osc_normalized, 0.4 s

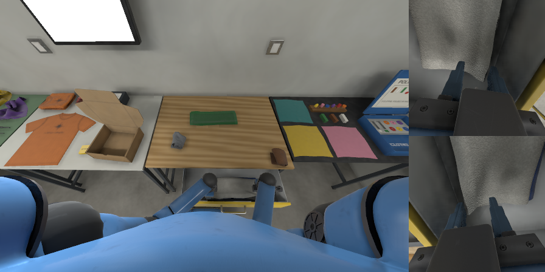R 282 -329 698, -7 -7 -100, 100 0 -7, 42. L 281 -26 696, -6 0 -100, -100 0 6, 42. Base. Head 0 56. Camera 101 0 1601, 56 0 -83, 0 -100 0

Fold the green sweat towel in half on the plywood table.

[0.060, 0.001, 0.250, -0.029, -0.083, 0.001, -0.06, 0.056, -0.002, 0.244, 0.007, -0.083, -0.001, -0.03, 0.000, 0.000, 0.000, 0.000, 0.000]
